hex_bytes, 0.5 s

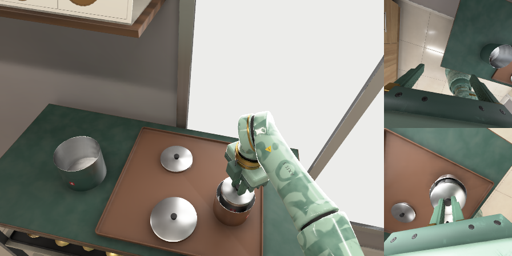R 157 584 360, 1 100 1, 44 0 -90, 16. L -568 406 447, 0 100 0, 99 0 -11, 110. Base. Camera 712, 4 72 69, 100 -6 0

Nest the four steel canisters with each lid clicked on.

802801992800800800FF4800800800800800800000800800800
